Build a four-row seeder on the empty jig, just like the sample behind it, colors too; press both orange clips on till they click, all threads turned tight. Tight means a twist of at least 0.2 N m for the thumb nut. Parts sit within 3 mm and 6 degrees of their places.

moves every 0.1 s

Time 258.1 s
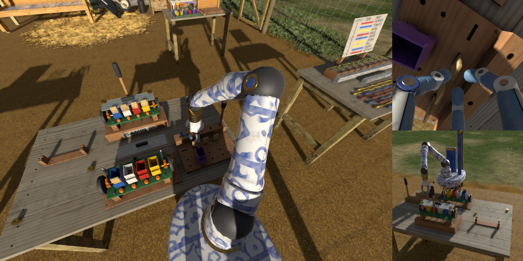C550 R495668379499600500465499594023t500480647i517510646m483510646e536554330

hold
hold
hold
R499508500500500499500
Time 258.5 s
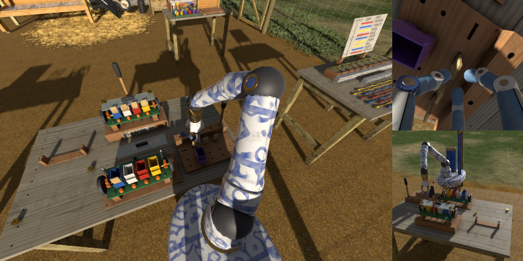C550 R495668379499600501465499594023t500480647i517510646m483510646e536554330

R499515500t500503500i498499500m502499500
R499518500t500505500i496498500m504498500
R500515499t500505500
R500509499t500505500i496498500m504497500
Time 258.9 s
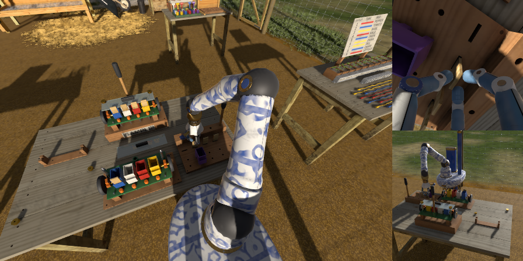C550 R494674379500600500465500594016t500484647i514508646m486509646e535557333

Rt500505500i496498500m504497500
Rt500505500i496498500m504497500
R500499500t500500499i496497500m504497500
Rt500505498i494496497m506496497
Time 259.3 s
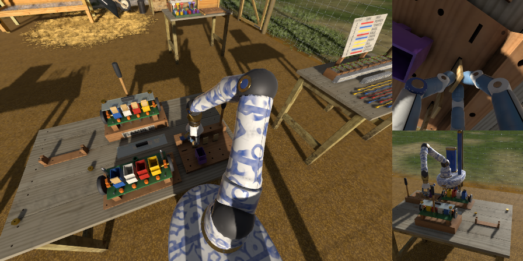C550 R494675379500600501465499594010t500488647i511507647m489507647e535557334

Rt500517490i481488486m519488486
Rt500528483i472482475m529483475
Rt500530479i472481473m529481473
Ri474481475m527481475
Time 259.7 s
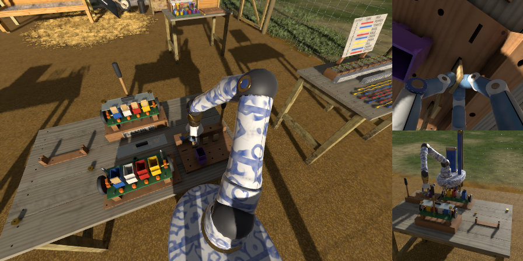C550 R494675379500600501465499594001t500490646i505506644m495506644e535557334

Rt500528480i472481473m528481473
R500498500
R500489500
R498478497e504490490
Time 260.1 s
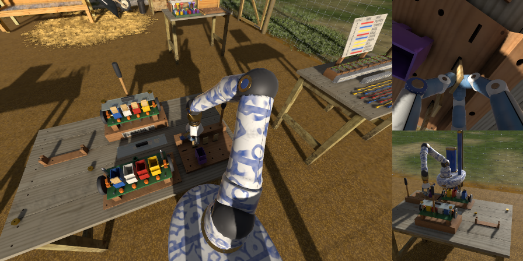C550 R494673379500600501465499594001t500490646i505506644m495506644e535556333

R492470488t500527481
R485467477
R479468467
R475471461
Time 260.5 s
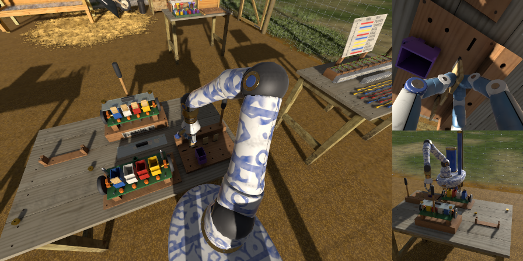C550 R489661370500600501465499594001t500490646i505506644m495506644e533547323

R473474459
R472475458
R471476458e488484471
R469478458
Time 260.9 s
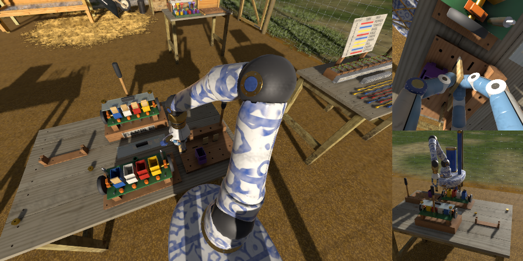C550 R477650353500600502465499594001t500490646i505506644m495506644e527538310

R466481459
R463485460
R460490462
R457494465
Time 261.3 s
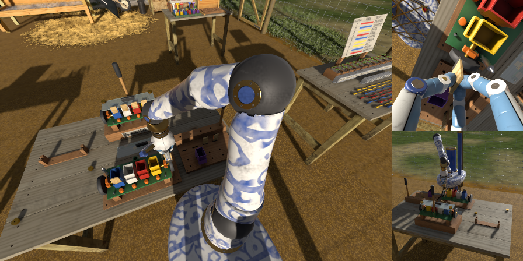C550 R462643337500600501465499594001t500490646i505506644m495506644e519534301

R453498469
R451502473e477510523
R449505478e472515528
R449506483
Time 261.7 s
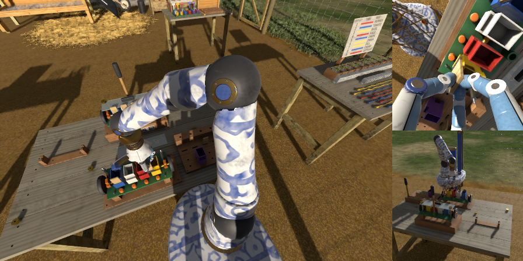C550 R441644325500600501465500594001t500490646i505506644m495506644e509538309

R454506488
R460505492
R469503495
R477502497
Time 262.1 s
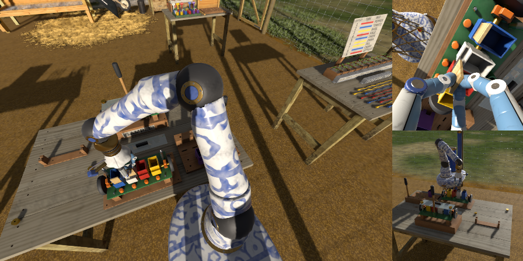C550 R424646321500600500465500594001t500490646i505506644m495506644e496545316

R488501499
hold
R500500500
hold
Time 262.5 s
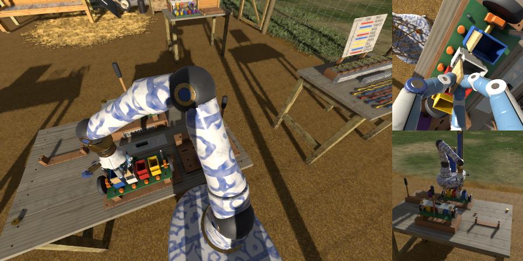C550 R421646321500600500465500594001t500490646i505506644m495506644e494546316

hold
R500502501499499501500
R500504502
R500505502498500501500
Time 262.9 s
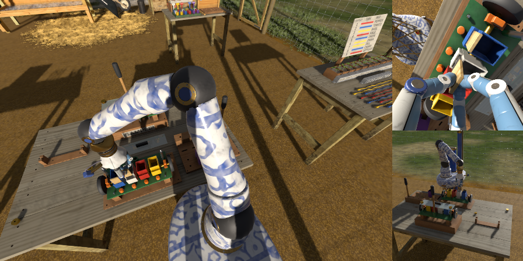C550 R421647322499600499465500594001t500490646i505506644m495506644e494547317

R500505501
R500505501
R500505500
R500506500
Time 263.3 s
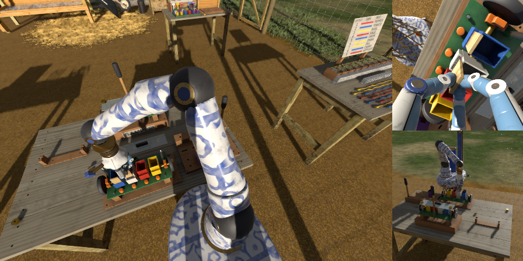C550 R421650322498600498465501594001t500490646i505506644m495506644e494548318

R500506500
R500505500
R500505500
R500505500
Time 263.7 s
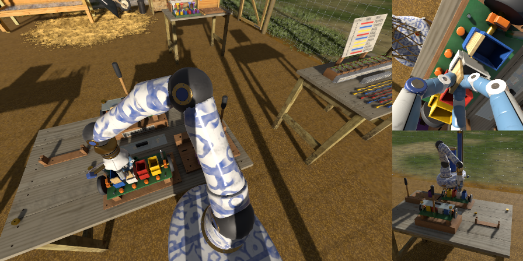C550 R421652322498600498465501594001t500490646i505506644m495506644e493549319

R500505500
R500505500
R500505500
R500505500e500503505
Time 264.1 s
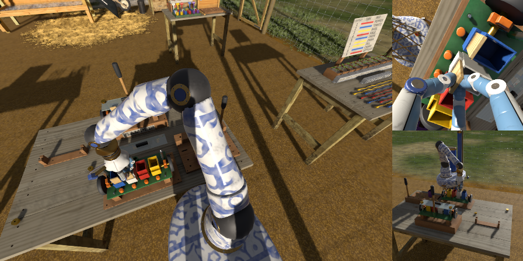C550 R421654322498600498465501594001t500490646i505506644m495506644e492549320

R500505500
R501505500
R500505500
R500504500
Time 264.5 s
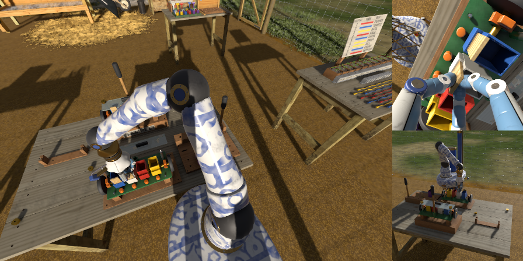C550 R421657322498600498465501594001t500490646i505506644m495506644e491551321

hold
R501501500
hold
hold
R500500500t500518490i482487486m518488486
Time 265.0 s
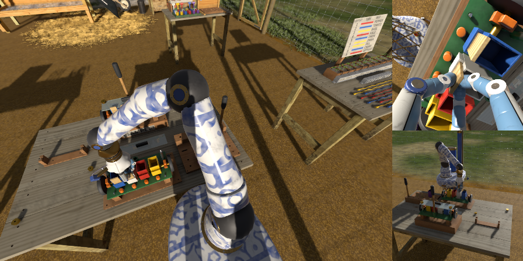C550 R421657322498600498465501594001t500490646i505506644m495506644e491551321

Rt500503498i496498498m504498498
Rt500499500i501500500m499500500
R500500500t500499500i501501500m499501500
Rt500499499i501501499m499501499
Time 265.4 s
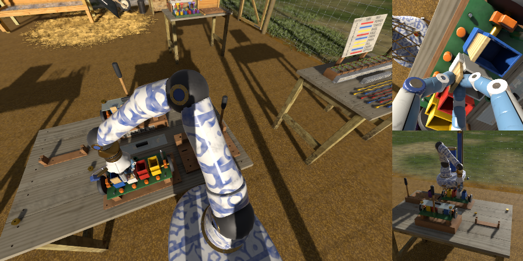C550 R421657322498600498465501594005t500488646i506507645m493507645e491551321

R500498500t500498499i502501499m499501499
R500489500t500494499i506502500m494502500
R503480502t500493501i508502502m492502502
R515480509t500495501i508502502m492502502
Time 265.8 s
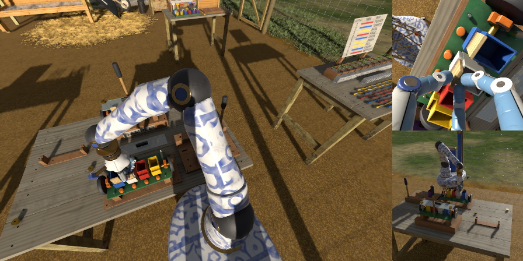C550 R421654322498600498465501594012t500484645i510508644m490508644e493549320

R528485517i505501502
R539493524i503501501m497501501
R544500527e532491498
R545504527e531493499
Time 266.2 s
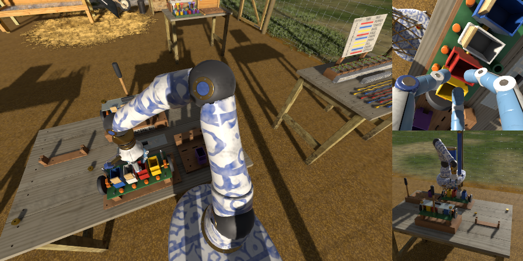C550 R436650331498600498465501594023t500480646i516510646m484510646e505544318

R546505528501500499500e529494498
R546506528
R545507528
R544509529
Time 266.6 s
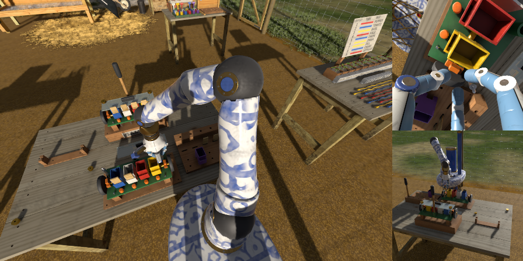C550 R455652343498600499465500594023t500480646i517510646m483510646e517542316

R544510530
R542510531e523505507
R542511532e523508509
R541512532e521509510
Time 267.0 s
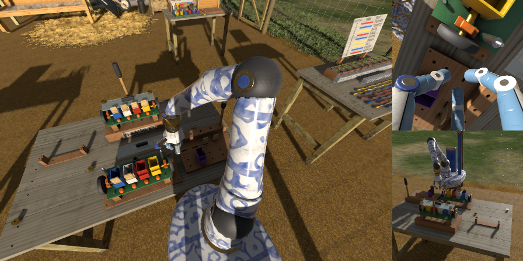C550 R474657356498600499465500594023t500480646i517510646m483510646e527544319

R540512532501500499500e520509510
R540512533e520511511
R540513534e520513512
R540513533e520514512
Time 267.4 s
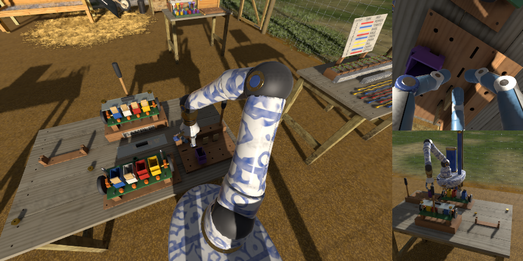C550 R491662369499600499465500594023t500480646i517510646m483510646e536548324

R539512532e519514511
R534510528e517513509
R528509523e513512508
R522507518e510509506
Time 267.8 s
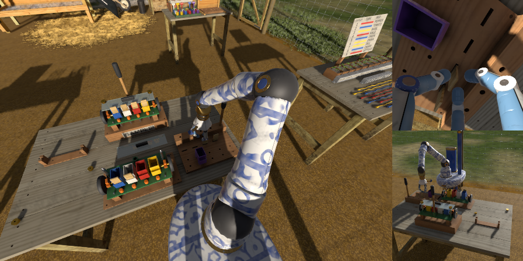C550 R505667381499600499465500594023t500480646i517510646m483510646e543555328

R517505513e507507504
R509502508e504503502
R503501503e501501501
Re500499500
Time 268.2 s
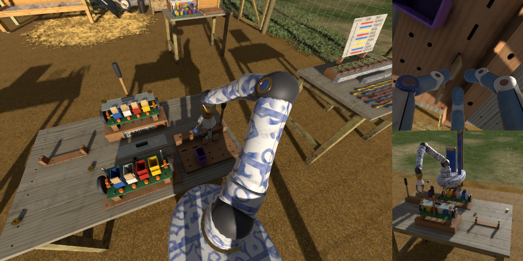C550 R510668385499600500465500594023t500480646i517510646m483510646e545557330

hold
R500501500501500500500
R500507499
R500514499501501499500t500503500i499499500m502499500
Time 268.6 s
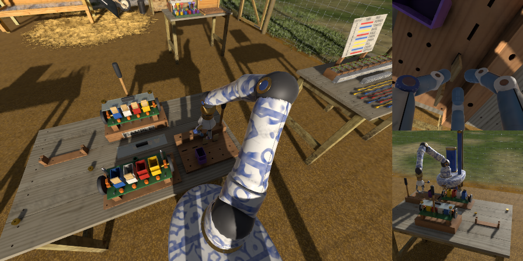C550 R510670385499600501465499594023t500480646i517510646m483510646e545557330

R500517499t500505500i497497500m503497500
R499515500m504497500
R500509500t500505500i496498500m504497500
Rt500505500i496498500m504498500
